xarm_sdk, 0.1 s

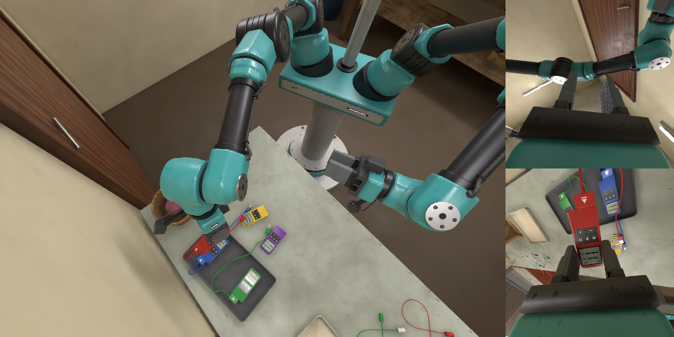R 856 -79 202, 19 27 -95, -43 -84 -32, 39. L 614 102 305, 1 -100 1, 86 1 50, 40. Camera 913 73 805, -37 -23 -90, -48 88 -3
right.set_servo_cartesian([855.6, -79.3, 201.6, -161.3, -2.4, -27.9])
right.set_gripper_position(349)
left.set_servo_cartesian([614.2, 101.9, 304.7, 88.6, 59.8, -0.7])
left.set_gripper_position(359)

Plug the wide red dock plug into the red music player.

right.set_servo_cartesian([869.3, -57.9, 162.8, -167.0, -9.0, -23.8])
right.set_gripper_position(259)
left.set_servo_cartesian([614.2, 102.3, 304.6, 88.6, 59.8, -0.6])
